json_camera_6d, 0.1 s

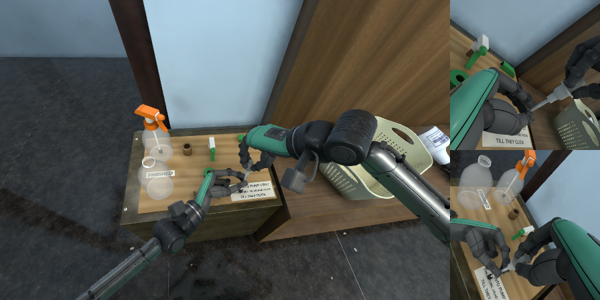R 61 34 447, -14 56 81, -71 -63 31, 3, tips 14 38 125, 24 55 126, 6 57 124, -10 43 56, -22 42 51. L 47 84 515, 98 -8 20, 19 78 -60, 0, tips 14 -40 124, 24 -55 126, 6 -56 125, -10 -43 56, -22 -42 51. Base. Head -10 25. Camera 977, 9 -57 -82
{"right": {"position": [0.061, 0.034, 0.447], "rotation": [-0.686, 0.537, -0.491, -0.713, -0.629, 0.309], "gripper": 0.003, "thumb": [0.014, 0.038, 0.125], "index": [0.024, 0.055, 0.126], "middle": [0.006, 0.057, 0.124], "ring": [-0.010, 0.043, 0.056], "little": [-0.022, 0.042, 0.051]}, "left": {"position": [0.047, 0.084, 0.515], "rotation": [0.108, -0.621, -0.776, 0.192, 0.779, -0.597], "gripper": 0.000, "thumb": [0.014, -0.040, 0.124], "index": [0.024, -0.055, 0.126], "middle": [0.006, -0.056, 0.125], "ring": [-0.010, -0.043, 0.056], "little": [-0.022, -0.042, 0.051]}, "base": [0.000, 0.000, 0.000], "head": [-0.174, 0.438]}

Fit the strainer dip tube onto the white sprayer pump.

{"right": {"position": [0.061, 0.040, 0.454], "rotation": [-0.686, 0.533, -0.495, -0.714, -0.624, 0.318], "gripper": 0.000, "thumb": [0.017, 0.054, 0.120], "index": [0.022, 0.046, 0.123], "middle": [0.006, 0.051, 0.122], "ring": [-0.010, 0.042, 0.056], "little": [-0.022, 0.042, 0.051]}, "left": {"position": [0.047, 0.084, 0.515], "rotation": [0.108, -0.621, -0.776, 0.191, 0.779, -0.597], "gripper": 0.000, "thumb": [0.015, -0.047, 0.122], "index": [0.022, -0.049, 0.124], "middle": [0.006, -0.052, 0.123], "ring": [-0.010, -0.043, 0.056], "little": [-0.022, -0.042, 0.051]}, "base": [0.000, 0.000, 0.000], "head": [-0.174, 0.438]}
